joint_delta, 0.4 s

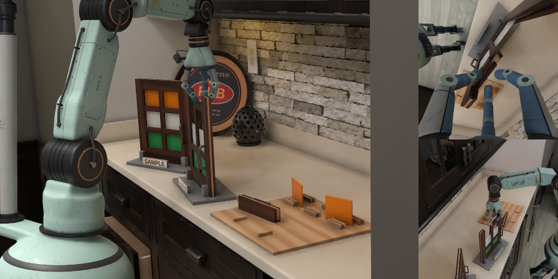R joints -2 9 83 -1 80 31, 468 7 291, 0 -2 -100, 87 -49 1, 28, tips 0 -22 146, 19 11 146, -19 11 146. Torso joints 283. Base. Camera -1045 -1320 615, 74 64 -22, 65 -76 -5

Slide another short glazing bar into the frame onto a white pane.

R466470540430454414489t500503500i497498500m502498500 B500500500
